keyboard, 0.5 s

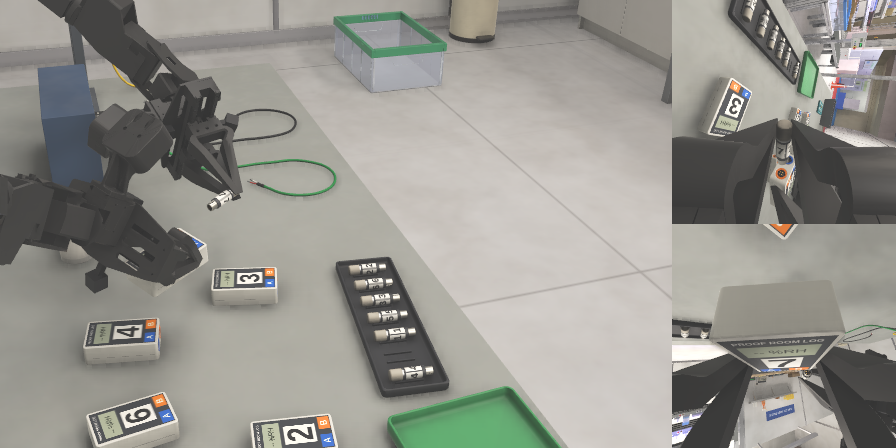R -153 459 721, 48 59 65, -77 -8 64, 44. L -111 441 819, 54 48 -69, 28 -87 -40, 10. Camera 561, 1 51 86, 100 -2 0

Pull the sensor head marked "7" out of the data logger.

R> d58 f53 s25 k7 e2 j1 x5 L> d21 f4 s15 i2 e5 l3 x10
